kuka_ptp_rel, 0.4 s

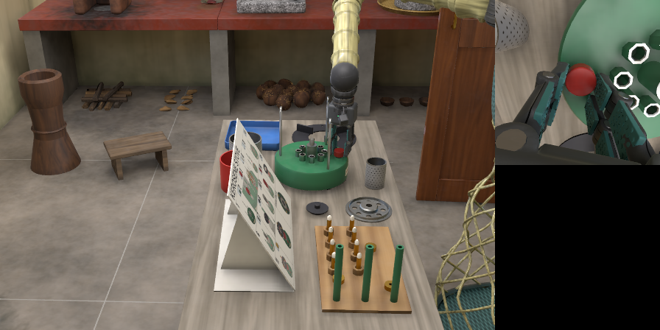R joints 98 55 58 125 78 66 -165, 568 -227 93, 0 0 -100, 83 -55 0, 33. Torso joints 733. Camera 1159 1412 943, -16 -87 -47, -98 19 -2

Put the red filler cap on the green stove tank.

PTP_REL {A1 -1.64, A2 -0.20, A3 2.31, A4 0.62, A5 -0.26, A6 1.70, A7 43.02}
GRIP(22.9)
SET_torso({t1 -3.7})
